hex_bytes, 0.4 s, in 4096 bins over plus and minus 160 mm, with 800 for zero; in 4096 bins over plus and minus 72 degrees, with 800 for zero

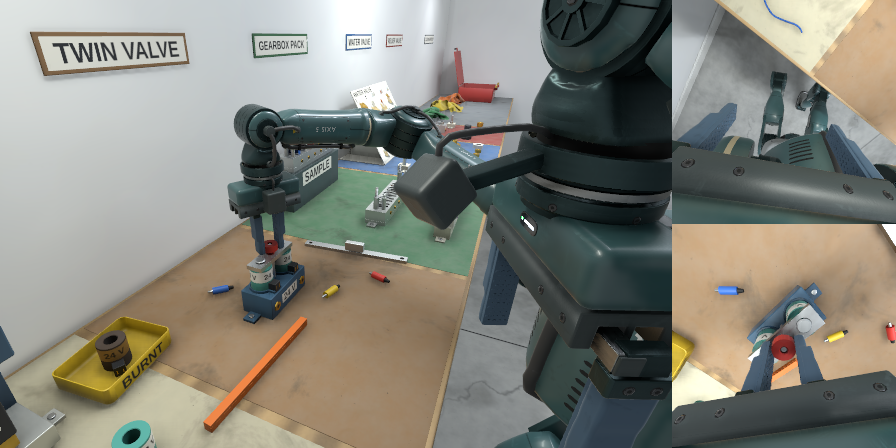R -118 335 589, 1 100 0, 81 -1 58, 26. L 125 195 177, 0 100 0, 3 0 100, 110. Base. Camera 453, 0 45 89, 100 0 0

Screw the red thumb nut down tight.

7FC7FF7DB8027FF805AB9800800800800800800000800800800
